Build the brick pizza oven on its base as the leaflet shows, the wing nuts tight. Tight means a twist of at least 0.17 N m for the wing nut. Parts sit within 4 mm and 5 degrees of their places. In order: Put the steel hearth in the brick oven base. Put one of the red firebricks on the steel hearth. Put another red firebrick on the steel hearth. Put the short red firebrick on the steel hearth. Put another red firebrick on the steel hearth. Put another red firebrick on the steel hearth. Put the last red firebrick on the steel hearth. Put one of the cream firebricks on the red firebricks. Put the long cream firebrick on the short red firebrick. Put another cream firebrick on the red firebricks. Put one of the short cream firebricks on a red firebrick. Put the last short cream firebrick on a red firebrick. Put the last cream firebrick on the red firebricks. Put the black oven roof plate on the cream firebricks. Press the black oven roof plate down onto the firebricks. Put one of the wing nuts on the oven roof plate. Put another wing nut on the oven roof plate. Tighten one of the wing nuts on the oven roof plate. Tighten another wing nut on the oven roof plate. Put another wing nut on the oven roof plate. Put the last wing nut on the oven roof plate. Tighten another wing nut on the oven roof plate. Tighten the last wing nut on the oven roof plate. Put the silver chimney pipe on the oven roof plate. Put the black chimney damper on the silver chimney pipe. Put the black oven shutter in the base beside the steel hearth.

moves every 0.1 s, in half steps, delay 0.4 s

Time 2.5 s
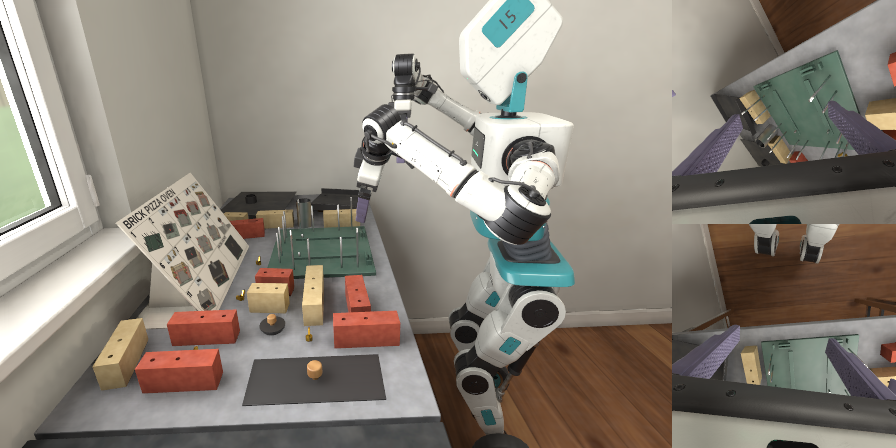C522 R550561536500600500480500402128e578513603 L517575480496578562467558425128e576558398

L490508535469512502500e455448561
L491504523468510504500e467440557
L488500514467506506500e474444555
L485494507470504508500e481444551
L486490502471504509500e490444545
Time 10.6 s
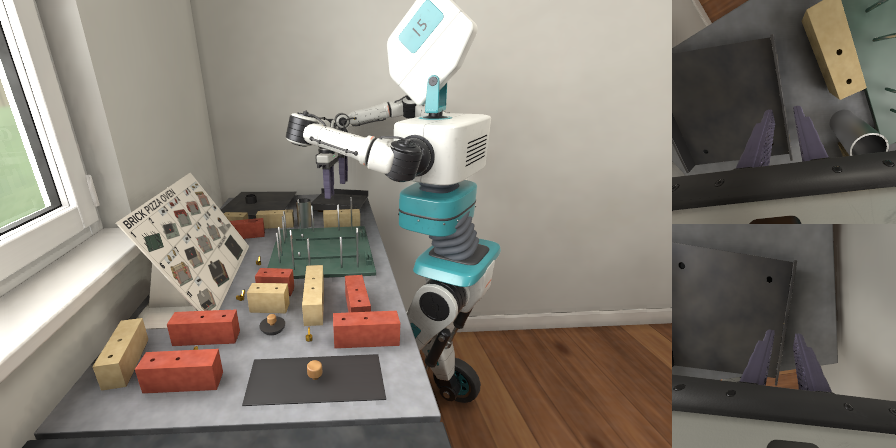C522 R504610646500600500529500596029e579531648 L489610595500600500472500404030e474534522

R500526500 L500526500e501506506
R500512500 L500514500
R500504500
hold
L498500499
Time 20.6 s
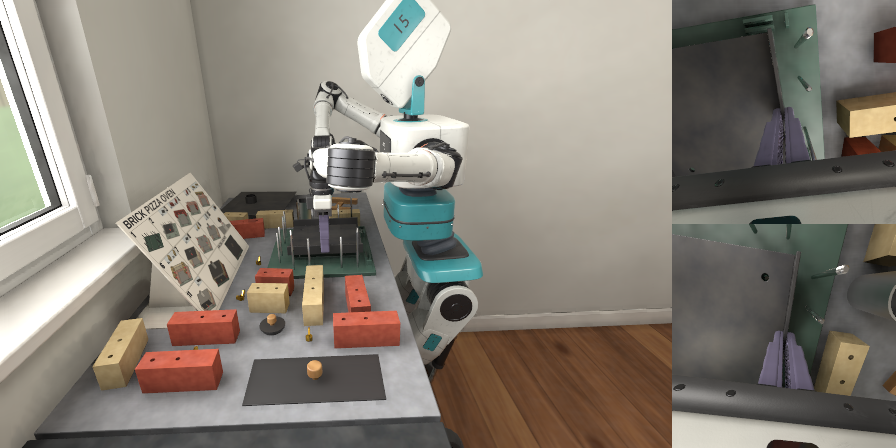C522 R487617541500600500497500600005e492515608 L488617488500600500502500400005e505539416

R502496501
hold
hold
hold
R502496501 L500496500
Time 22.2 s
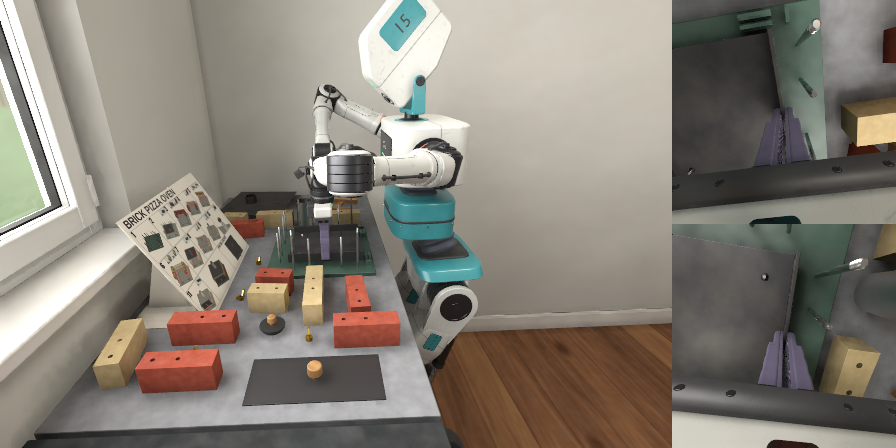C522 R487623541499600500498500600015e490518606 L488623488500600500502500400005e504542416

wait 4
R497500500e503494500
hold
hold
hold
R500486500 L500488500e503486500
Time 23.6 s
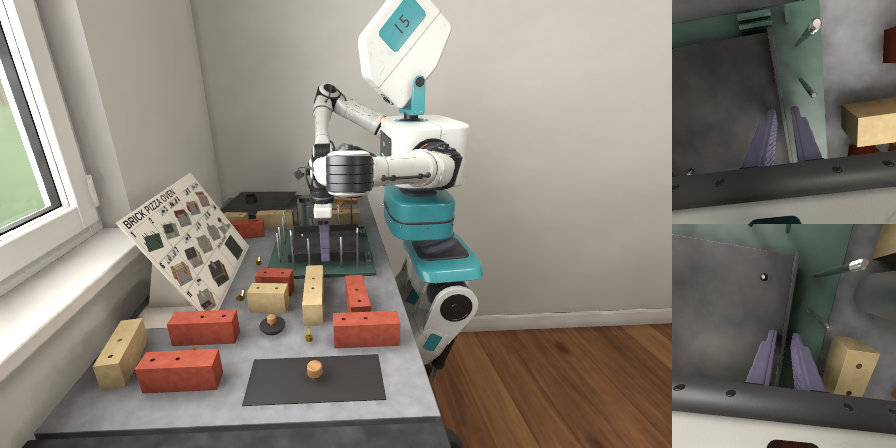C522 R486623541499600501498499600022e491517606 L488622488500600500502500400022e505541416

R468432566 L514440449
R460448584 L520464426
R455470595501500498500e540514575 L527488406e589520433
R454488597e538522568 L531502394e606532433
R458504590e530528555 L531506387
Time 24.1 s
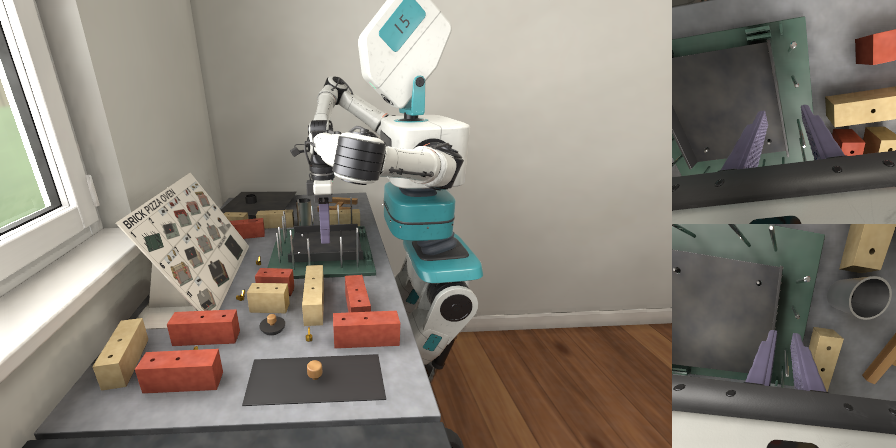C522 R484604547499600500498500600022e499511617 L489604485499600500502500400051e510534413

R462512578e522526542 L531506387
R474514555e513518526 L532508385
R483510535e507510515 L532508385
R491504516 L532508385
R497502505500500500500 L530508384
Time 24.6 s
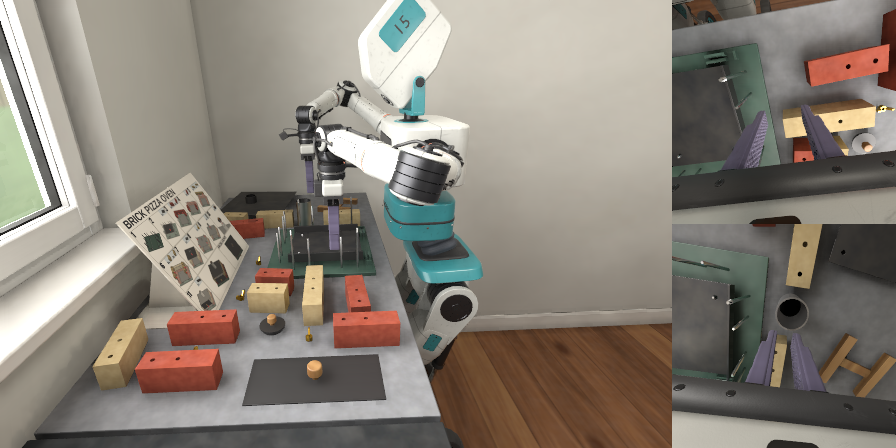C522 R472596572500600499498501600022e509516636 L496600459499600501502501400051e536541395

L531510387
L529510393
L526512408
L520516426e542506510
L512516452e530494506
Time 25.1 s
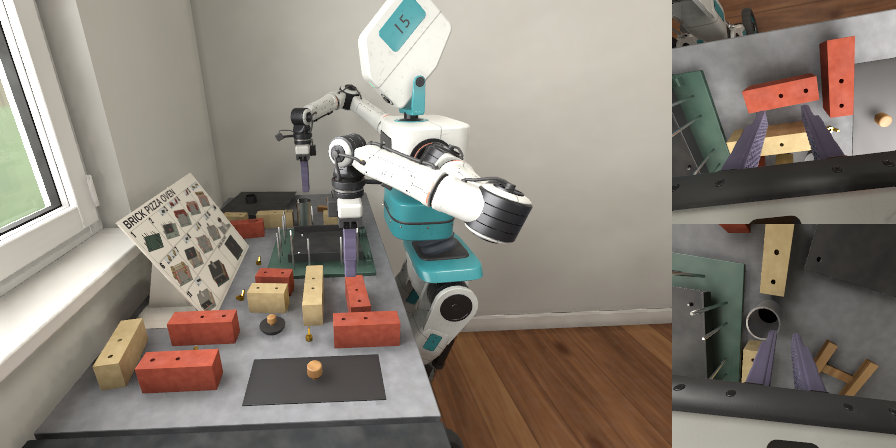C522 R468598580500600500498500600022e511519641 L505602428499600501502501400051e567556390

L506512475e519492504
L502506487
hold
hold
hold
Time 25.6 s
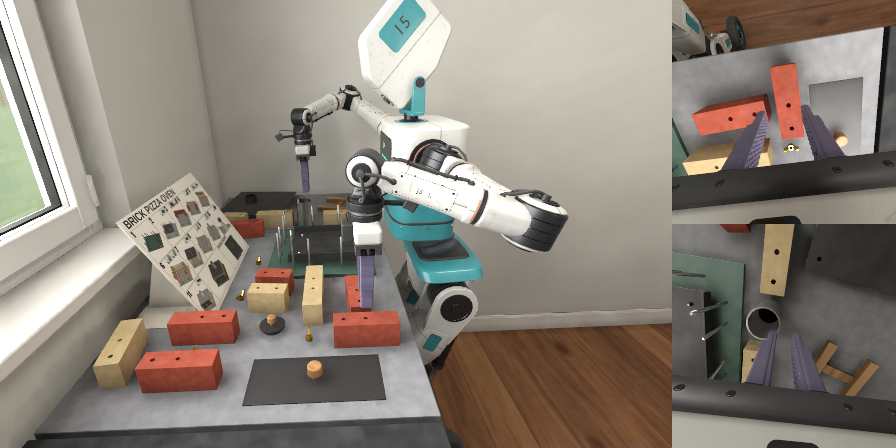C522 R468598580500600500498500600022e511519641 L511605407500600501502501400051e582560393

hold
hold
L497500500
hold
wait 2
L500512500
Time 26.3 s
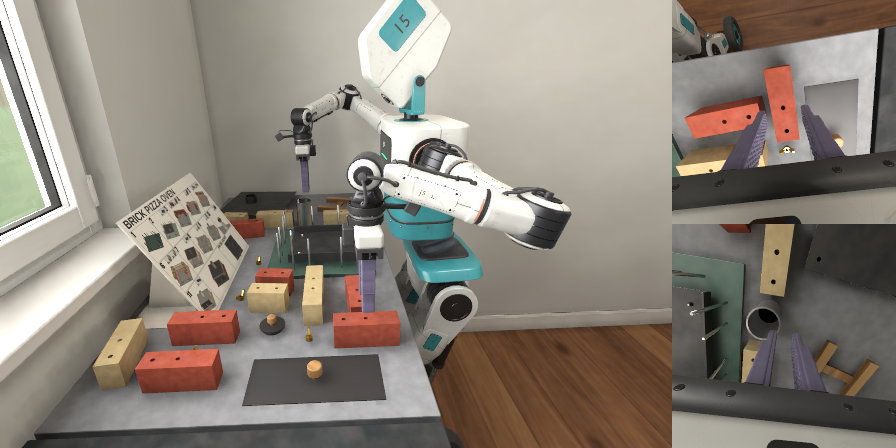C522 R468598580500600500498500600022e511519641 L512606405500600500502500400051e583559394

L500524503
L502536501
L500544500
L500544500
L499538502
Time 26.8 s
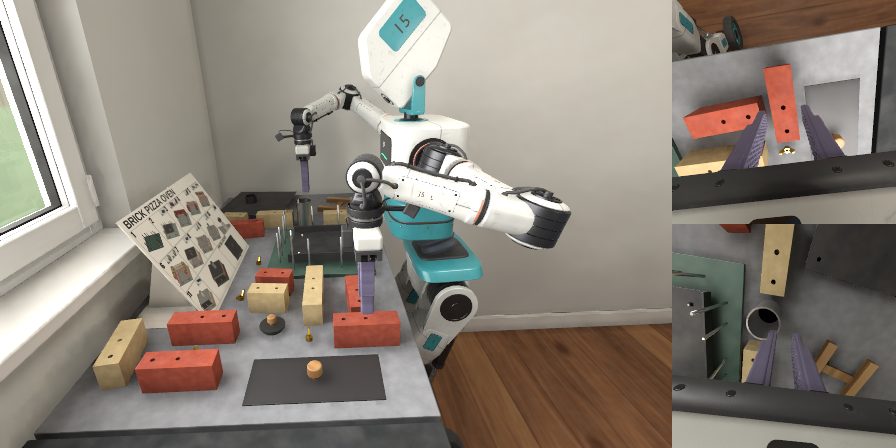C522 R468598580500600500498500600022e511519641 L511608405500600500502500400051e583559394

L500526500
L500514500
hold
hold
L500500500500500500460
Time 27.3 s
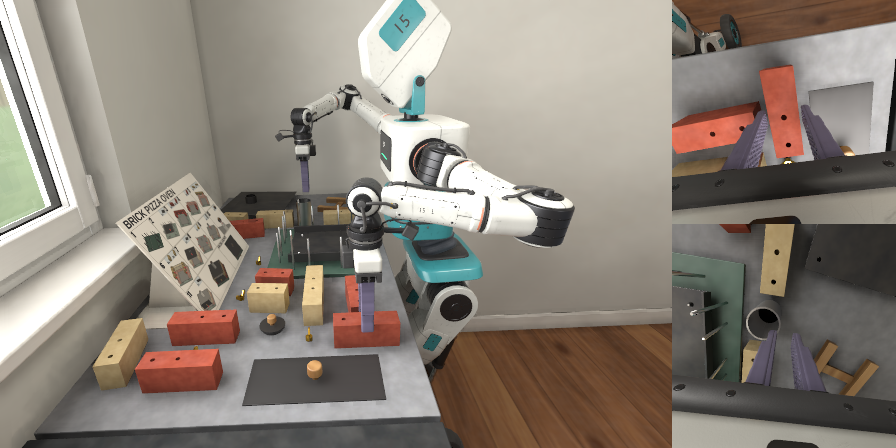C522 R468598580500600500498500600022e511519641 L511619405500600500502500400051e585559394

L500500500500500500460
L500500500500500500460
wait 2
L500500500500500500490
L500500500500500500490
L500500500500500500490
hold
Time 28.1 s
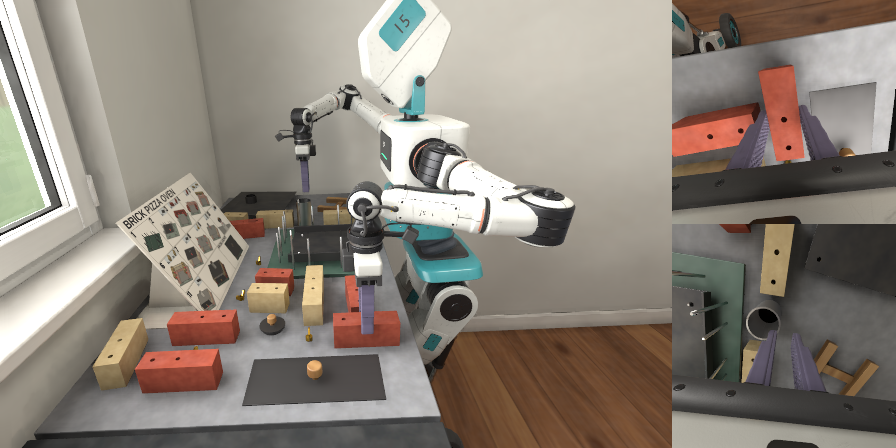C522 R468598580500600500498500600022e511519641 L511620405500600500502500400044e585559394

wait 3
L500486500
L500468500e498508499
L497440500e488506496
L494414505500502500500e474500492
L483406520500506500500
L472412536500514500500
L454430558500522500500
L439448577499528502500
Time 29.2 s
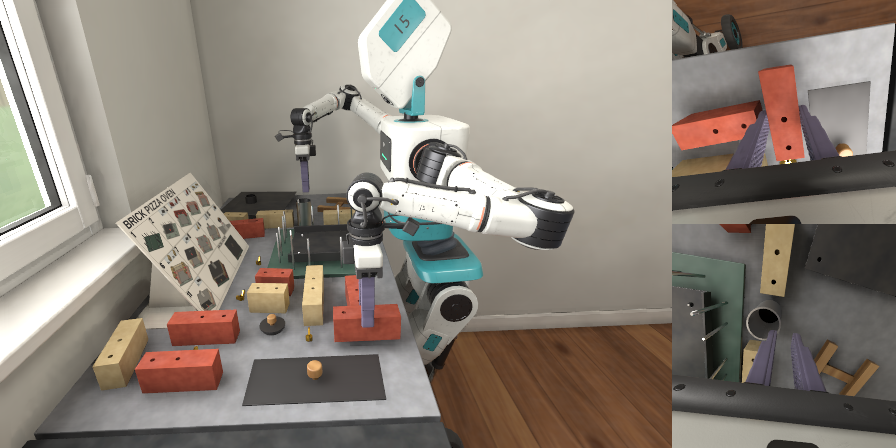C522 R468598580500600500498500600022e511519641 L511613405500600500502500400044e584560394

L429460590499534502500
L426464595502536501500
L425466596502536501500e388452516
L425468596500536500500
L425466596499536502500
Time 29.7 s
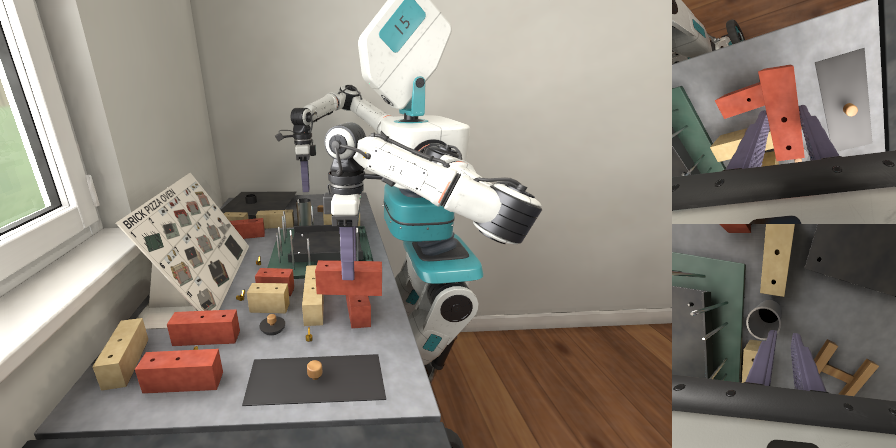C522 R468598580500600500498500600022e511519641 L501593418500600500486500401044e565554390

L426468597502536501500
L428470599502536501500
L432474599500538503500e411464564
L441480605500540503500
L450488609500540503500
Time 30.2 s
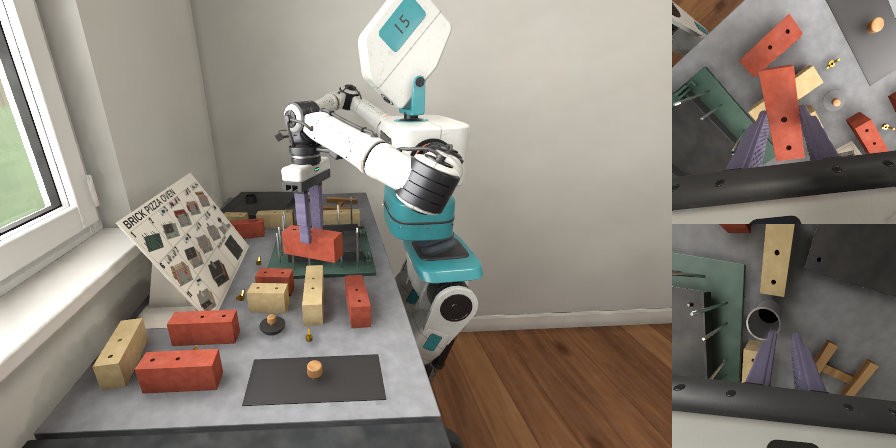C522 R468598580500600500498500600022e511519641 L481585444501600499453500412044e533541396

L461500614502542501500
L470508619502546501500e438490581
L476510620500546503500e443492587
L476510620500544503500e449496594
L475512619502544501500e455500598
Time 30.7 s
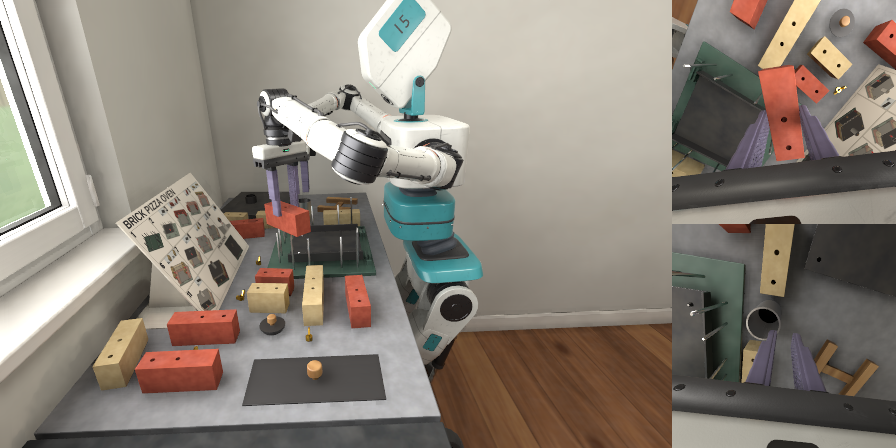C522 R468598580500600500498500600022e511519641 L464580472501600499424500435044e507533416

L474514616502544501500e463502601
L478516600502538501500e474502589
L483516579500530503500
L489514551502520504500
L492510526502510501500
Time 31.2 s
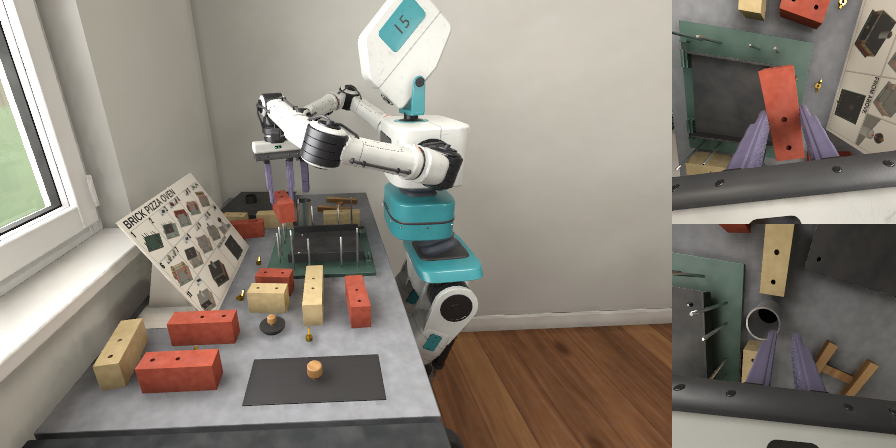C522 R468598580500600500498500600022e511519641 L456584506501600499404501472044e491532442

L494502508502504501500
L499498502
hold
hold
hold
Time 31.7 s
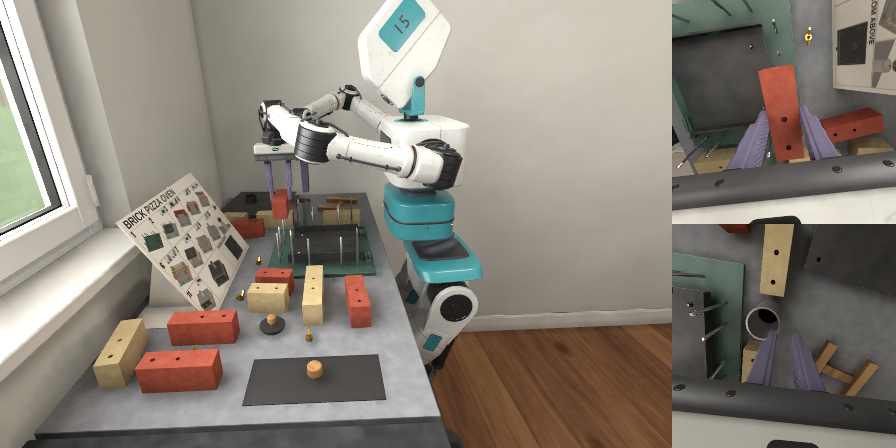C522 R468598580500600500498500600022e511519641 L453589525500600500400500497044e486534459

L500500500498500499500
L500504500
L500506500
L500506500
L501506498
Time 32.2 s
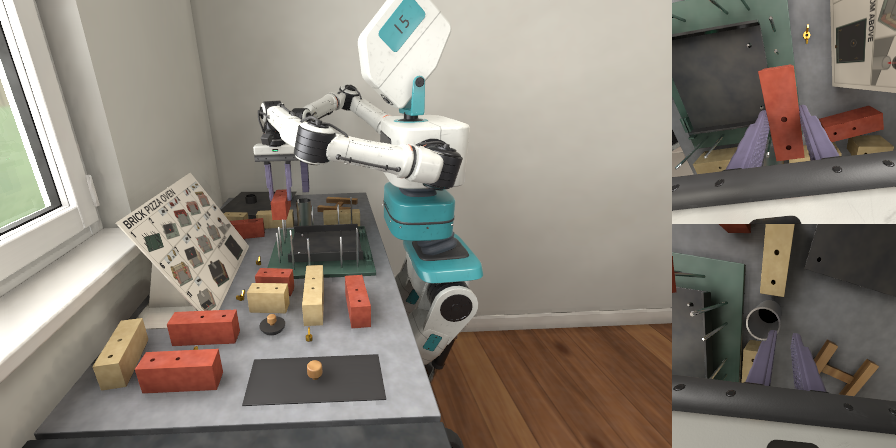C522 R468598580500600500498500600022e511519641 L452589525500600500400500498044e486534459

L501504498
L500504500
L502504501
hold
hold
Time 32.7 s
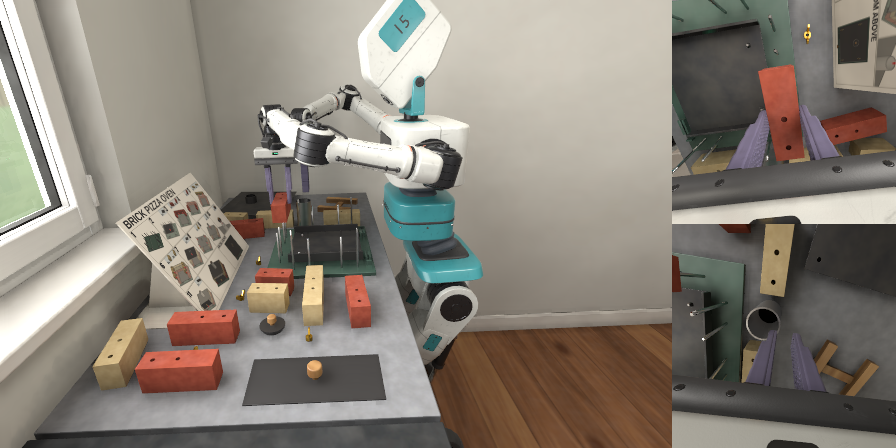C522 R468598580500600500498500600022e511519641 L452592525500600500400500498044e486536459

L500496500
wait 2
L500506500
L501518498
L501536498
L500552500
L502560501
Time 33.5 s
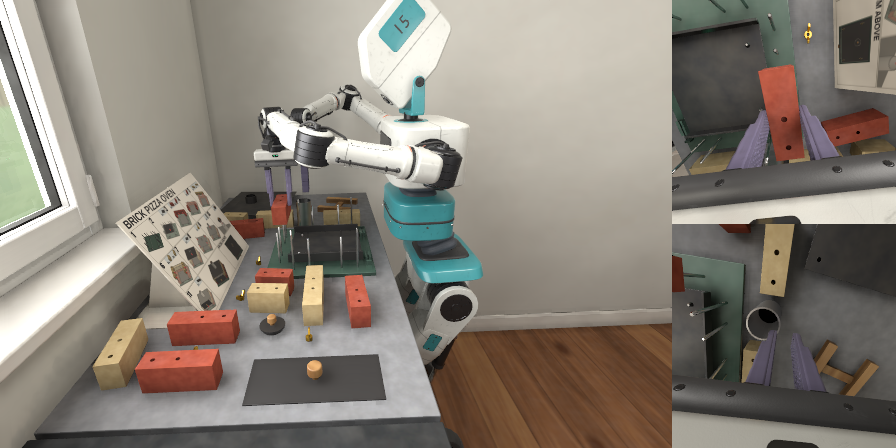C522 R468598580500600500498500600022e511519641 L452593525500600500400500498044e486536459

L500560500e497524498
L500554500
L500544500
L503528500
L502516501500500500515
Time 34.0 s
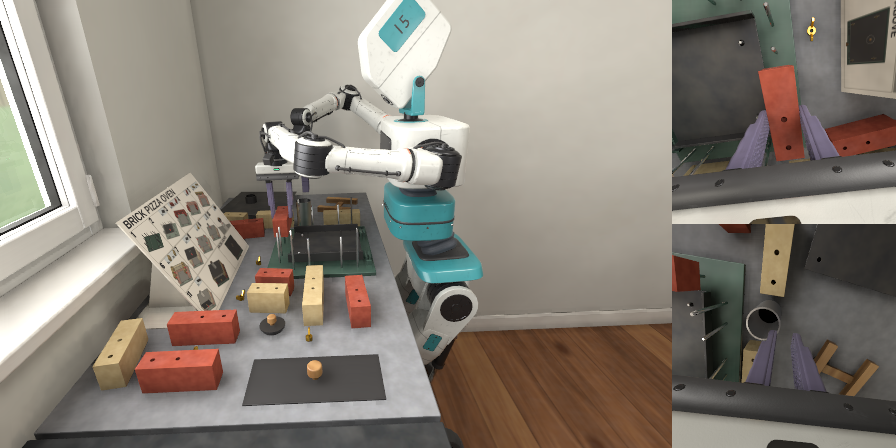C522 R468598580500600500498500600022e511519641 L452605525500600500400500498044e485543458

L500504500500500500511
hold
hold
hold
hold
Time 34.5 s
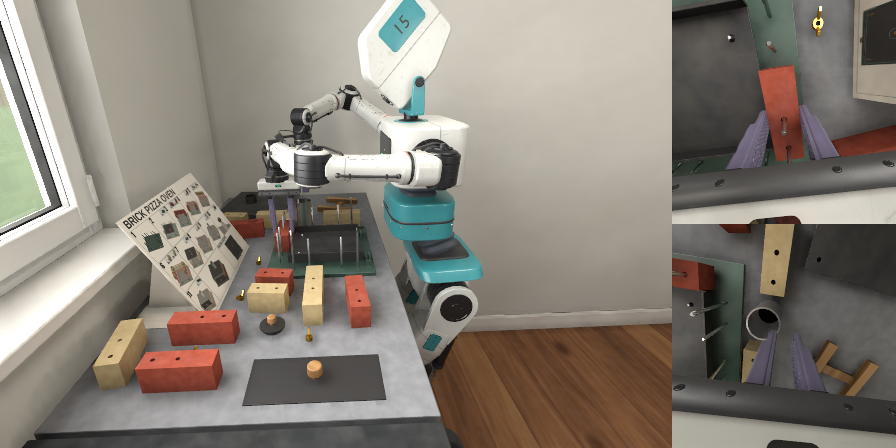C522 R468598580500600500498500600022e511519641 L452617525500600500400500498044e484548457

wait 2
R490500493500500500537 L501488498
R474502484500498500500 L501472496
R452504474500496500500 L500454483
R432504462500496500500 L499444467
R413506450500494500500 L500444441
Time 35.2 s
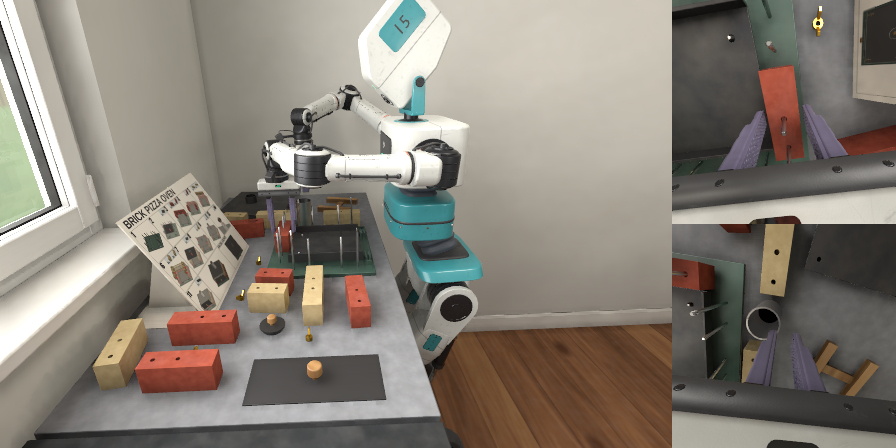C522 R468598580500600500498500600022e511519641 L452617525500600500400500498055e484548457

R400508444502492501500 L502456418e521476429
R395508441500492503500 L500484402e527488416
R395510441499492502500 L502512396500500500500
R400510444499492502500 L503530409
R405510448500494503500 L500536427
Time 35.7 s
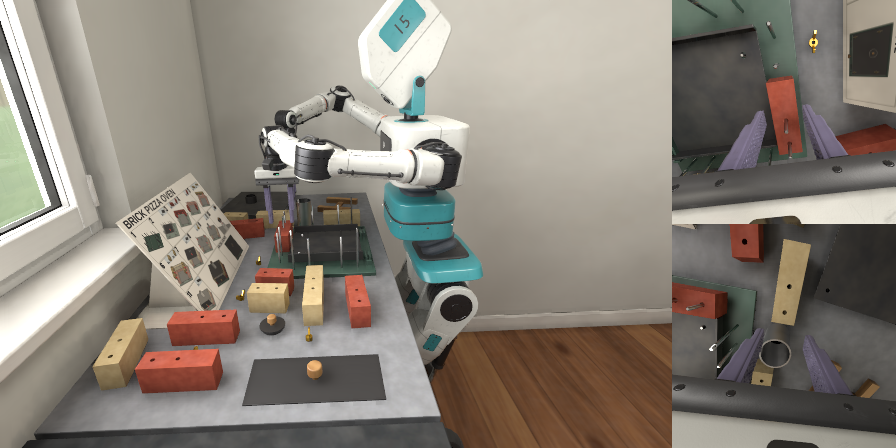C522 R453600572501600500494500600059e500520629 L452604517500600500400500498055e486543451

R416510456499494504500 L501532447
R429514462499494504500 L501524464
R448516473500496503500 L501514481
R468514483 L500506493
R483508493
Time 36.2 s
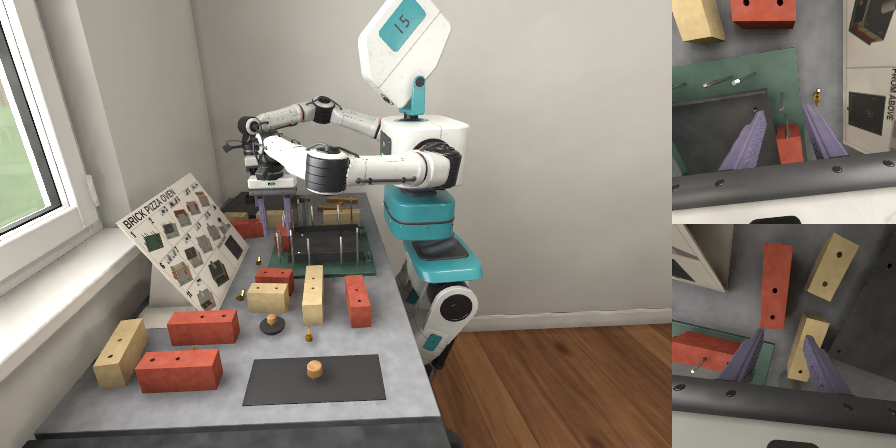C522 R425602556501600500487500599059e485529601 L453607493499600500400499498055e494545429

hold
R497500500
hold
hold
R500506500
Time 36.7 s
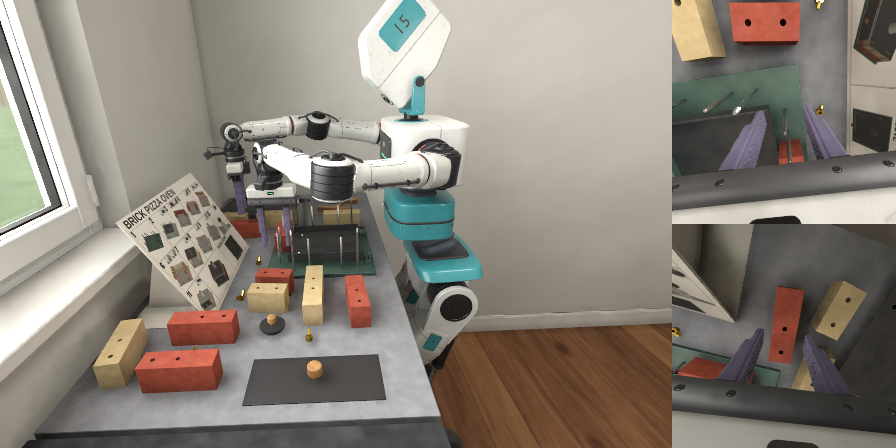C522 R414606549501600500484500599059e481539581 L453611487500600500400500498055e496547426

R500516500
R498532499
R498544499
R500548500
R499542502
R499532502
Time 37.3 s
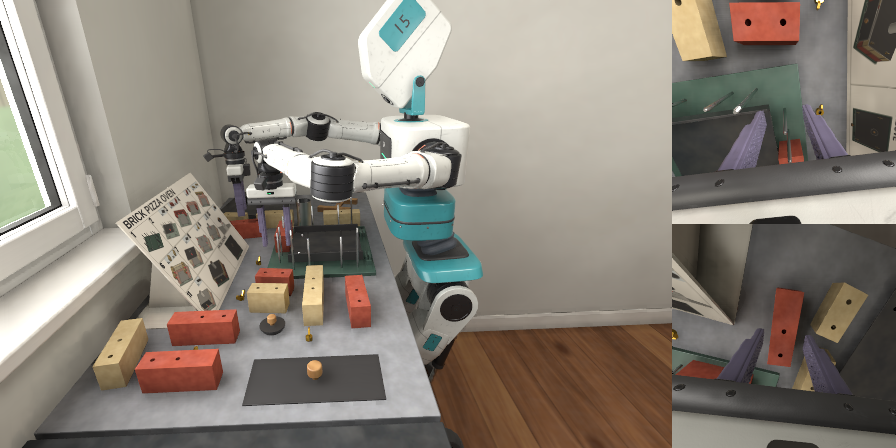C522 R413608549500600500484500599059e481540581 L453611487500600500400500498055e496547426

R500518500
R500510500
hold
hold
R500498500499500502460
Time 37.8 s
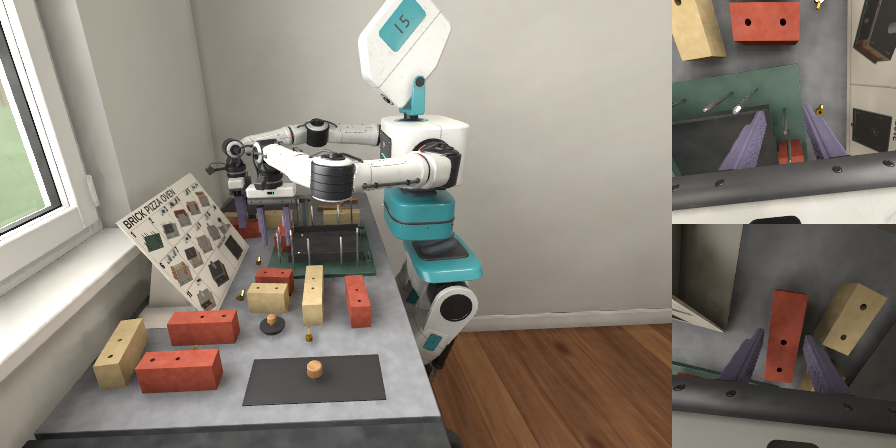C522 R413619550500600500484500599059e480545582 L453611487500600500400500498055e496547426

R500498500499500502460
R500500500500500500460
hold
R500502500500500500460
R500502500500500500490
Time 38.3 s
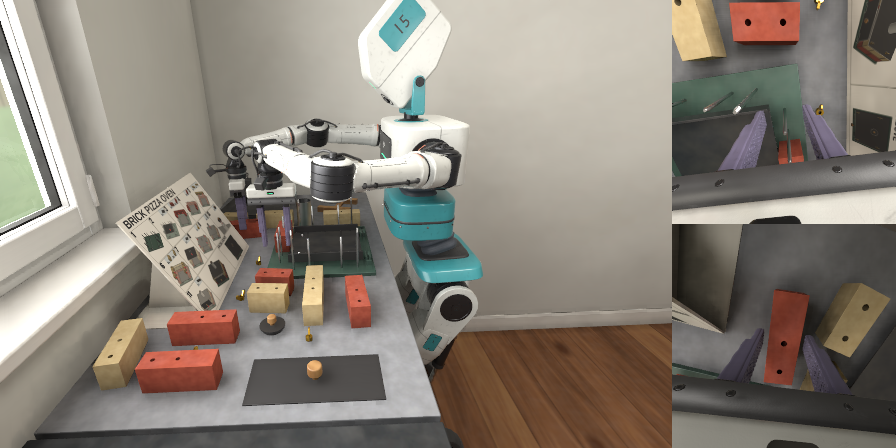C522 R413620550499600500484500599059e480545583 L453611487500600500400500498055e496547426

R500502500500500500490
R500502500500500500490
hold
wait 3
R503490500
R508476499
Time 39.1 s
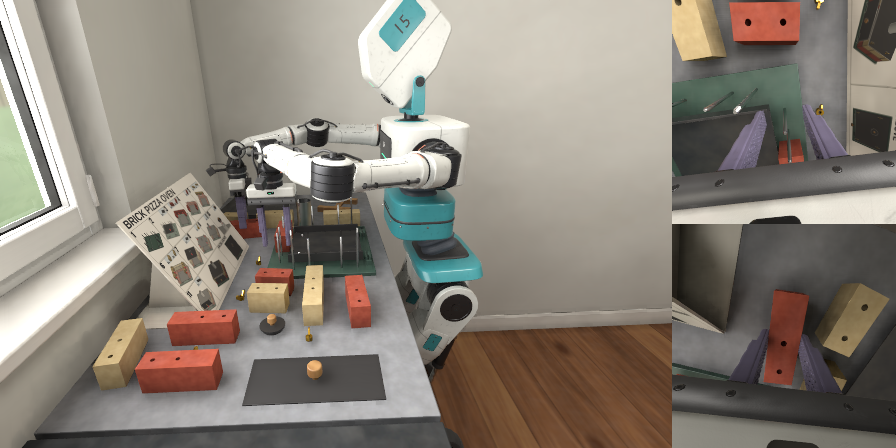C522 R413620550499600500484500599044e480545583 L453611487500600500400500498055e496547426

R520448499500502500500
R533424499
R547404499500504500500e518424544
R557396499500506500500e525418545
R564396499500506500500e530422544
R570400498500504497500e534430539
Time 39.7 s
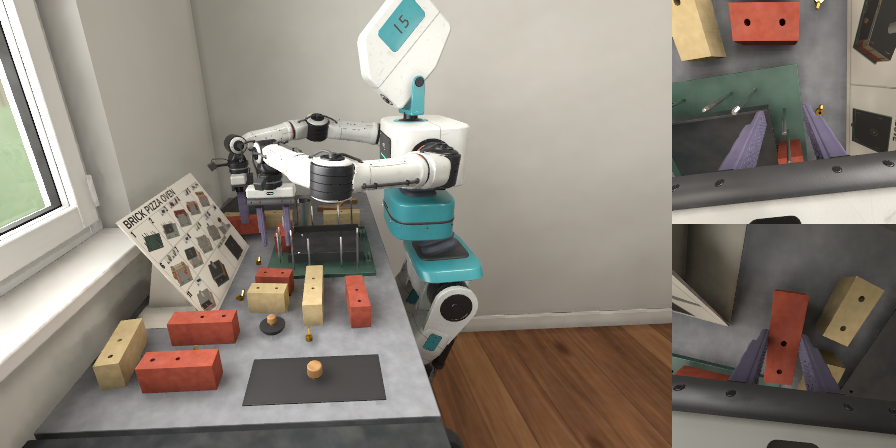C522 R416613549499600500485500599044e481541586 L453611487500600500400500498055e496547426

R577414498500506497500
R586432497498508499500
R596458496500508500500
R600478497501508498500
R591496496500506497500
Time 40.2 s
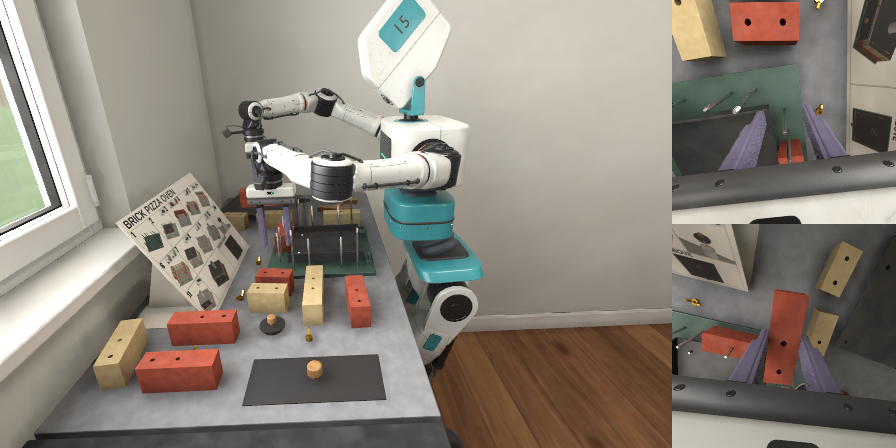C522 R433587549499600500489500599044e488521599 L453611487500600500400500498055e496547426

R576506497500506497500
R550510499
R526508498
R510504497
hold
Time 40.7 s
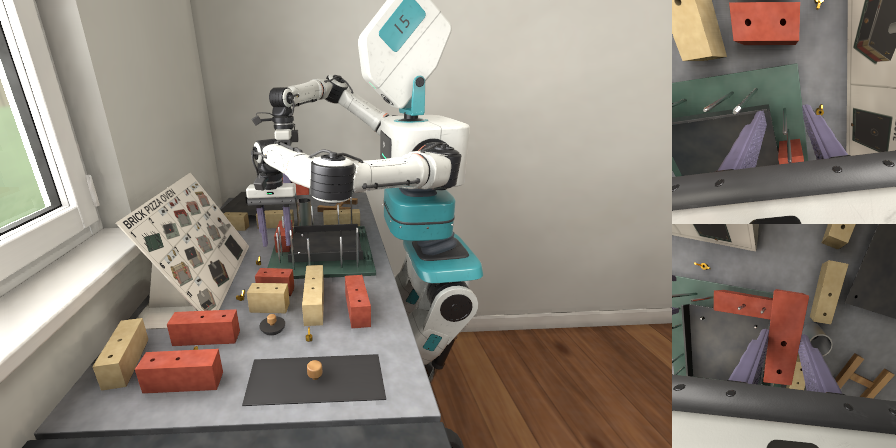C522 R458581549499600500496500600044e497510611 L453611487500600500400500498055e496547426

hold
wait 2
R502500501499502502500
R502502501
R502502501
R500504500e502496497
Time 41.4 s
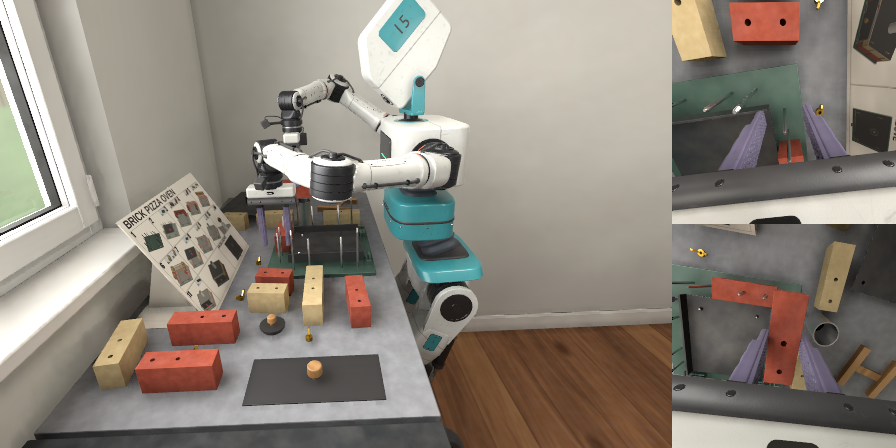C522 R463583548500600500497500600044e499509614 L453611487500600500400500498055e496547426

R500506500
R501506498
R502506501
R500506500
R500506500
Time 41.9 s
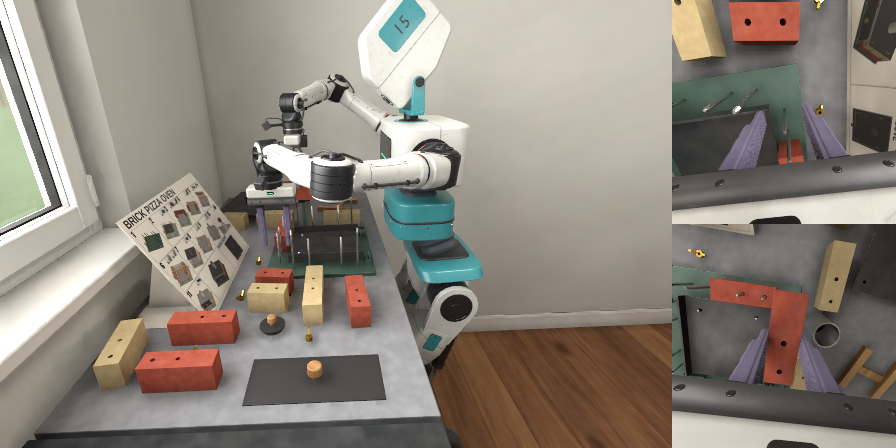C522 R463585548499600500498500600044e499509614 L453611487500600500400500498055e496547426

R500508500
R500508500
R500506500
R500506500
R503506500
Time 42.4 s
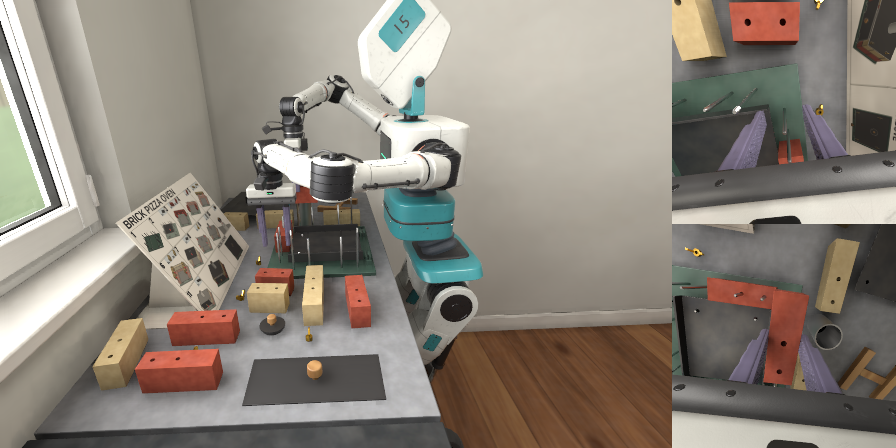C522 R463588548499600500498500600044e498510614 L453611487500600500400500498055e496547426

R503508500
R500508500
R500506500
R500504500
hold
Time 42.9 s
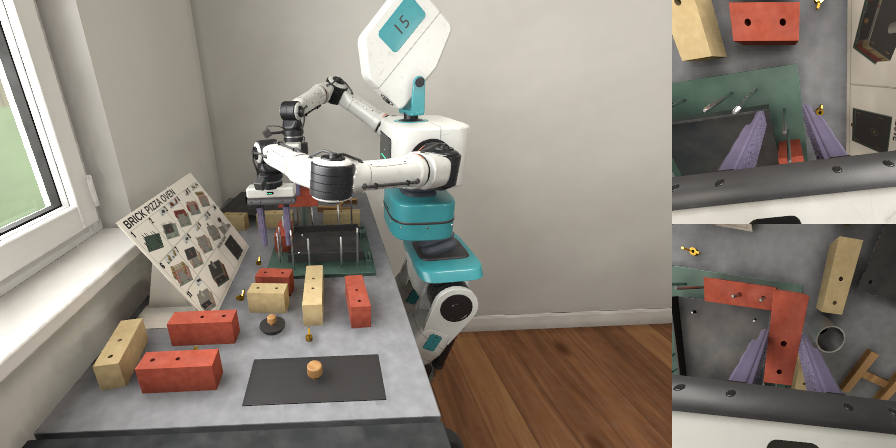C522 R463591548499600500498500600044e498511614 L453611487500600500400500498055e496547426

hold
hold
R500508500
R500522500
R503542500
R501554498
